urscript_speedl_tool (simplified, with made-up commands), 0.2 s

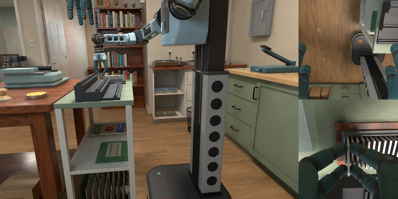R -319 135 1294, 2 100 1, 100 -2 10, 0, tips 19 -8 131, 19 9 131, -19 8 131, -19 -8 131. L -215 -109 676, 0 100 0, -10 0 99, 112, tips 19 66 131, 19 -66 131, -19 -66 131, -19 66 131. Base. Camera 1005, -1 24 97, 100 2 0

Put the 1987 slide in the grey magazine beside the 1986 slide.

right: speedl(in_tool([0.031, -0.039, -0.079, 0.00, 0.00, 0.00]), a=5)
right: rq_move(227)
right: set_thumb([0.000, -0.045, 0.002])
right: set_index([0.000, 0.046, 0.003])
right: set_middle([0.000, 0.045, 0.002])
right: set_ring([0.000, -0.045, 0.002])
left: speedl(in_tool([0.000, 0.000, 0.000, 0.00, 0.00, 0.00]), a=5)
left: rq_move(0)
left: set_thumb([0.000, 0.000, 0.000])
left: set_index([0.000, 0.000, 0.000])
left: set_middle([0.000, 0.000, 0.000])
left: set_ring([0.000, 0.000, 0.000])
set_base([0.000, 0.000, 0.00])
